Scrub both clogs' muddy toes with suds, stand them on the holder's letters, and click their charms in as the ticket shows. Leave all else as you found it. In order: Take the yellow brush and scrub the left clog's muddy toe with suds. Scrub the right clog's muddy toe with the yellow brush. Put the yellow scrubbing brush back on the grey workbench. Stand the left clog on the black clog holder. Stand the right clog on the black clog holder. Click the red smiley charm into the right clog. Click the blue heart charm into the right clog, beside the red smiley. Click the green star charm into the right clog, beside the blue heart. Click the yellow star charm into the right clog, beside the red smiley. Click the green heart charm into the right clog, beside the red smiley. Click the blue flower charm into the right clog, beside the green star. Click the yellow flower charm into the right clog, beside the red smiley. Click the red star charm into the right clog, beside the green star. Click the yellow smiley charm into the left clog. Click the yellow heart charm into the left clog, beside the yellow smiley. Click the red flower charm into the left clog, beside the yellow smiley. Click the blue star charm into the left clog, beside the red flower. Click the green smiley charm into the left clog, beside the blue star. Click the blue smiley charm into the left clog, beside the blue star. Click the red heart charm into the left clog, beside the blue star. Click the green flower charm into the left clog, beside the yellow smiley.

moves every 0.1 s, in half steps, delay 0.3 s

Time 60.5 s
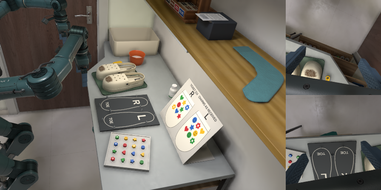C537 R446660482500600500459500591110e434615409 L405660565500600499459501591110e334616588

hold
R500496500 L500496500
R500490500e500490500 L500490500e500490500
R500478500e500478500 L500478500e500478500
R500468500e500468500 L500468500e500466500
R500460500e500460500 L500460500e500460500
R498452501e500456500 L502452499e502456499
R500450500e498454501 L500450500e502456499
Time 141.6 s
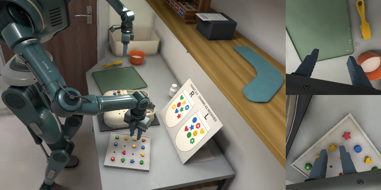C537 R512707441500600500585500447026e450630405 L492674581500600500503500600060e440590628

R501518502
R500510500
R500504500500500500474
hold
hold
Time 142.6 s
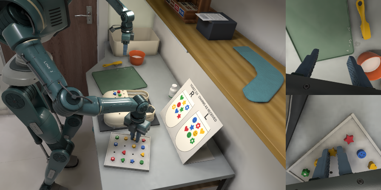C537 R512712441499600499585500447017e451632408 L492674581500600500503500600060e440590628

R497410508501518502500e496482474
R489410539501524502500
R482428577500526500500
R475458606500526500500
R470486621500526500500
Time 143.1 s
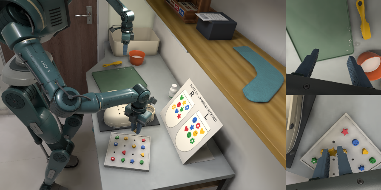C537 R512699442500600500581500441017e450629403 L492674581500600500503500600060e440590628

R467502624500524500500
R469504624500522500500
R469504624501522502500
R469504624500522500500
R472504614500522500500e505520591
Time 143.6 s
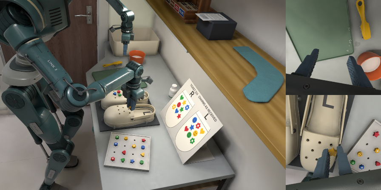C537 R504689473500600500563500422017e455632414 L492674581500600500503500600060e440590628

R475504603500520500500
R482502574502514499500
R489500546502508499500
R494502521
hold
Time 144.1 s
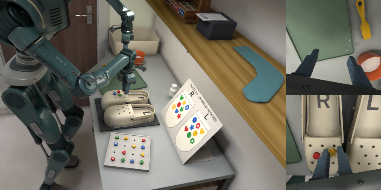C537 R496690504500600499546500411017e457637438 L492674581500600500503500600060e440589628

hold
hold
R499512498
R499522498498500501500
R500524500
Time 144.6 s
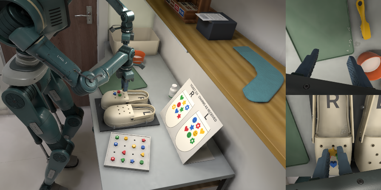C537 R495690508500600500544500410017e457638443 L492674581500600500503500600060e440590628

R501520502
R500516500
R500512500
R500508500
hold
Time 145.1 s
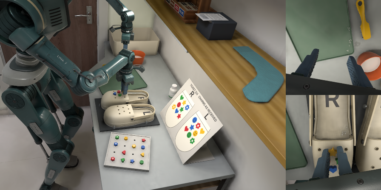C537 R495696507499600499544500410017e456638444 L492674581500600500503500600060e440590628

hold
R500504500500500500510
R500504500500500500505
hold
hold
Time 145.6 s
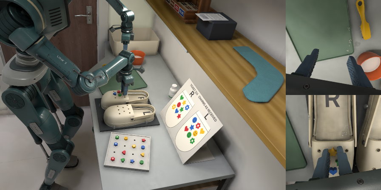C537 R495697507499600499544500410017e456639444 L492674581500600500503500600060e440589628

R500490500
R498474501
R500474500
R500490500
R500502500
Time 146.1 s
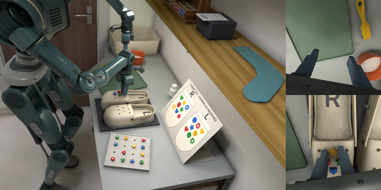C537 R495696507499600500544500410022e456639444 L492674581500600500503500600060e440590628

R500504500500500500479
hold
hold
hold
R500502500
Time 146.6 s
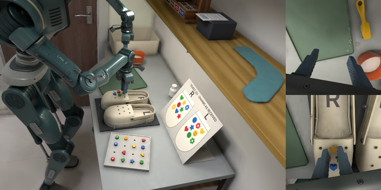C537 R495694508500600500544500410013e457638444 L492674581500600500503500600060e440590628

R500512500
R500524500
R500528500
R500538500
R500540500
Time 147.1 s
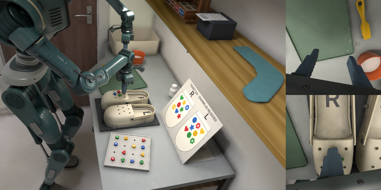C537 R495695508500600500544500410000e457638444 L492674581500600500503500600060e440590628

hold
hold
hold
R500516500
R500496497500500500524
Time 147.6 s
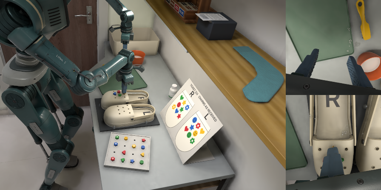C537 R495695508500600499544499410000e457638444 L492673581501600500503500600060e440589627

R501480492
R500468479e497500479
R503478439500502500500
R505494401501504502500
R505500374
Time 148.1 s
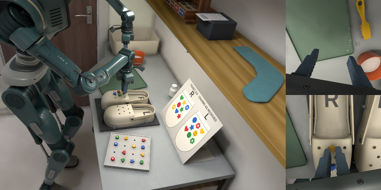C537 R495692506500600499545499410016e457638443 L492674581500600500503500600060e440590628

R504502367500502500500
R504502364500504500500
R504500364500504500500
R506500363500504500500e456478412
R507502364500504500500
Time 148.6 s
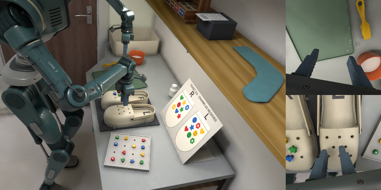C537 R496691476500600500542500409024e452637420 L492673581500600500503500600060e440589628

R506502366498504501500
R507502364
R506508363500504500500
R505518371500504500500
R505548398500504500500
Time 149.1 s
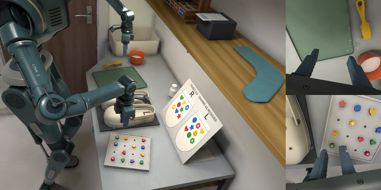C537 R498690439499600500539500408024e440630396 L492674581500600500503500600060e440589628

R502576429500504500500
R501572465
R501550489499502498500
R500526500
hold
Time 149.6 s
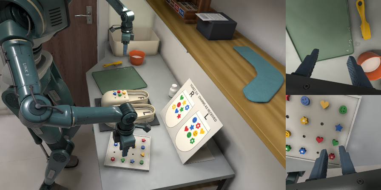C537 R499702411499600500535501406024e433625386 L492674581500600500503500600060e440589628

hold
hold
R500512500
R500524500
R500526500
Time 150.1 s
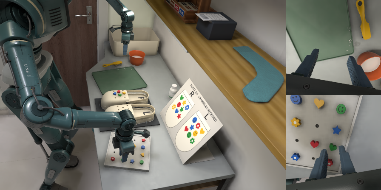C537 R499707411500600500535500406024e433628388 L492674581500600500503500600060e440589628

R500518500
R500510500
R500504500500500500476
hold
hold
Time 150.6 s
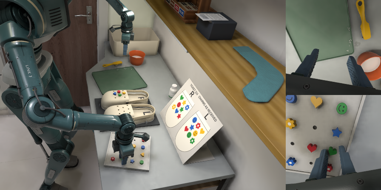C537 R499712411500600500535500406024e433629390 L492674581500600500503500600060e440589628

hold
R500498500
R500484500
R500462500500496500500
R500428503500488500500
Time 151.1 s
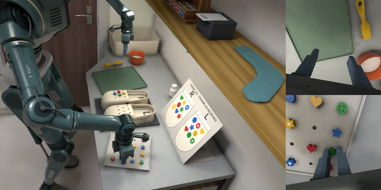C537 R499712411500600500535500406014e433630390 L492674581500600500503500600060e440589628

R499402511500480500500
R498408549498474501500
R495434592500470503500
R494466619501470502500
R494490631500472500500
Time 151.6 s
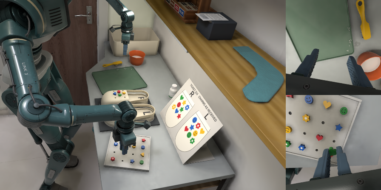C537 R499698412500600499543499410014e432624385 L492674581500600500503500600060e440589628

R493502636500472500500e545540564
R494502634500474500500
R494502634500474500500
R494502634500474500500
R493504636503474500500
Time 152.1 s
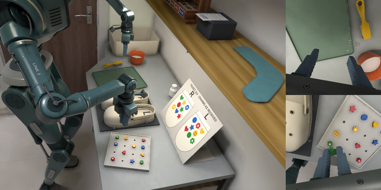C537 R497689447500600499567500426014e442628394 L492674581500600500503500600060e440590628

R494502634502476499500
R494502631500476500500
R493502633500474500500e532506607
R493502627502474499500e523502607
R494502613502478499500
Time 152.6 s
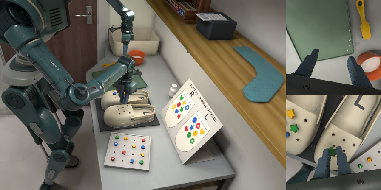C537 R496690484500600499583500444014e454635418 L492674581500600500503500600060e440590628

R497502582502484499500
R498500549502490499500
R498500523
hold
R500500500
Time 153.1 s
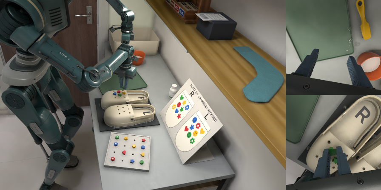C537 R494690511500600499592500461014e461634445 L492674581500600500503500600060e440590628

hold
R500502500
R500512500500500503500
R499524498
R499524498
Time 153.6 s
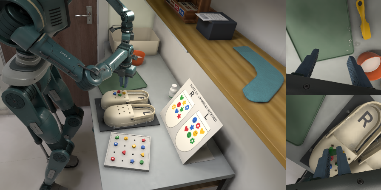C537 R494690514500600500593500463014e461634447 L492674581500600500503500600060e440590628

R500520500
R500516500
R500514500
R502508499
hold
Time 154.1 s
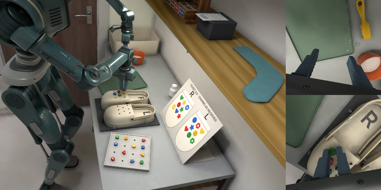C537 R494696514499600500593501463014e460635448 L492674581500600500503500600060e440590628

hold
R502504499500500500510
R502504499500500500506
hold
hold
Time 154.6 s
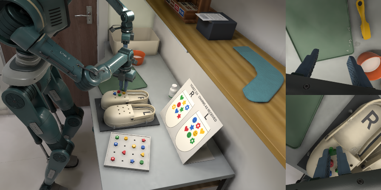C537 R494696514499600500593501463014e460635448 L492674581500600500503500600060e440589628

R498490501
R497474503
R498474501
R499492498
hold
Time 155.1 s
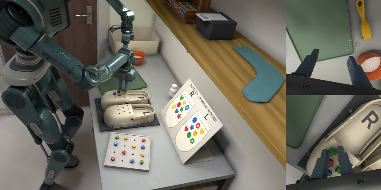C537 R494695514499600500593501463020e460635448 L492674581500600500503500600060e440590628

hold
R498502501500500500480
hold
R500500500
hold
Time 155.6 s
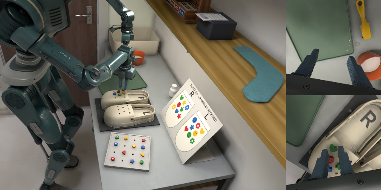C537 R493693514499600500593501463020e460634447 L492674581500600500503500600060e440590628

R500502500
R500512500
R500524500
R501528502
R500538500
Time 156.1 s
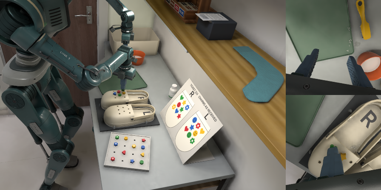C537 R493694514499600500593501463000e460634448 L492674581500600500503500600060e440590628

R500540500
hold
hold
hold
R500516500
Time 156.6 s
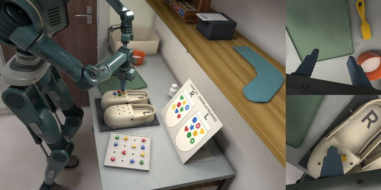C537 R493695514500600500593500463000e460634448 L492673581501600500503500600060e440589627

R502496499500500500524e497504497
R500480497e499502493
R498472486
R498480452500496500500
R498492418500492500500
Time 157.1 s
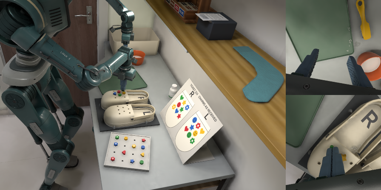C537 R493694514499600499593501463005e460635448 L492674582500600500503500600060e440590628

R498498393500490500500
R496500382500488500500
R493500379501488502500
R495500380500488500500e464488399
R495502378498488501500
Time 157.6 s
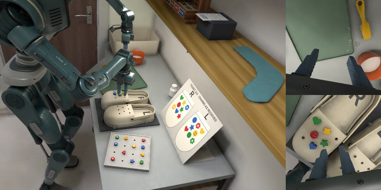C537 R493691495500600499595500469024e459635432 L492674581500600500503500600060e440590628

R496502379498490501500
R496502379500490500500
R495504380500488500500
R493514382500488500500
R495528390500488500500
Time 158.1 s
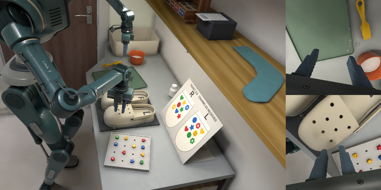C537 R492691461500600499598500479024e449630403 L492674581500600500503500600060e440590628

R499554419498486501500
R499574450498488501500
R500564479500492500500
R499542493
R500520500500498500500
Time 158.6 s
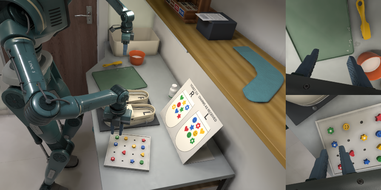C537 R491699434499600499600501492024e438622387 L492674581500600500503500600060e440590628

hold
hold
hold
R500512500499500498500
R500524500
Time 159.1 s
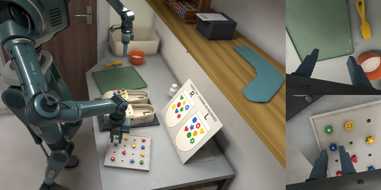C537 R491707432499600500600501495024e437625388 L492674581500600500503500600060e440590628

R498526501
R501518502
R500510500
R500504500500500500476
hold
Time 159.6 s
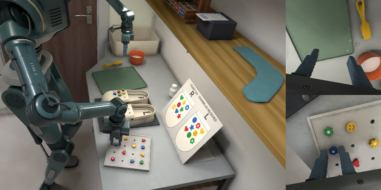C537 R490712432500600499600500495024e437627390 L492674581500600500503500600060e440590628

hold
hold
R500496500
R500484500
R502466499500496500500
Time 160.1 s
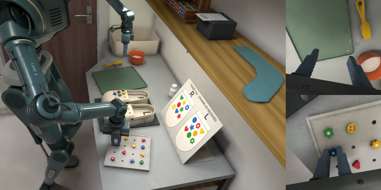C537 R490712432500600499600500495015e437627390 L492674581500600500503500600060e440590628

R500434500500486500500
R499410508500476500500
R503410540500468500500
R507428579501462502500
R510460610500462503500
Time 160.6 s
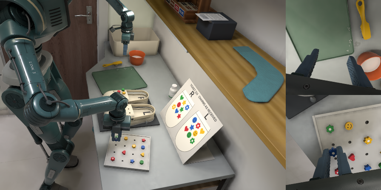C537 R491704433500600499600500500015e437624387 L492674581500600500503500600060e440590628

R512488621498466501500
R513500629500468500500
R513504629502468499500
R512504627502468499500
R512504624500470500500
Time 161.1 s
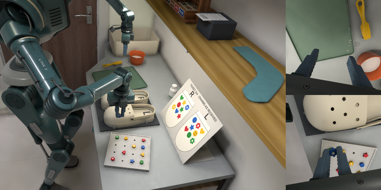C537 R493689458500600499594501535015e448623396 L492674581500600500503500600060e440590628

R512502619500472500500
R511502604502474499500e527506593
R507502576502480499500e515506569
R502502546500488500500
R503500521
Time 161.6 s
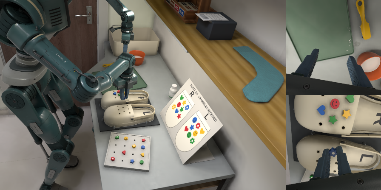C537 R496690489499600499582501558015e463627423 L492674581500600500503500600060e440590628

hold
hold
hold
hold
R499512498
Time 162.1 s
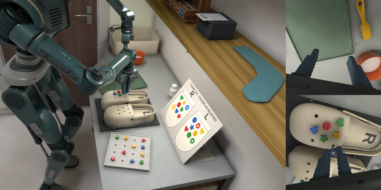C537 R497690501500600499575501566015e465628434 L492674581500600500503500600060e440590628

R499524498
R500526500
R500520500
R500516500
R500514500
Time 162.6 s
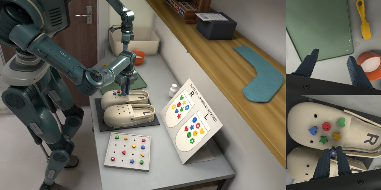C537 R497693501500600499575501566015e464629434 L492674581500600500503500600060e440590628

hold
R500504500
hold
hold
R500504500501500502510
